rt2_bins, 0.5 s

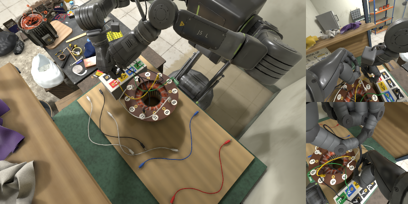R 553 -72 273, -41 21 -89, 83 48 -27, 1, tips 18 34 107, 19 55 109, 6 44 68, -10 40 60, -21 39 54. L 564 -44 388, 16 -38 -91, -99 0 -17, 0, tips 18 -39 107, 19 -51 108, 7 -45 63, -10 -43 56, -22 -42 51. Base. Camera 687 294 832, -23 -29 -93, -74 67 -2

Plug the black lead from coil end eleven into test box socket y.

0 125 71 134 132 101 112 255 128 128 128 128 128 128 128 128 125 127 129 126 127 129 126 118 77 127 128 128 128 255 128 128 128 128 128 128 128 128 128 128 128 128 128 128 128 128 128 128
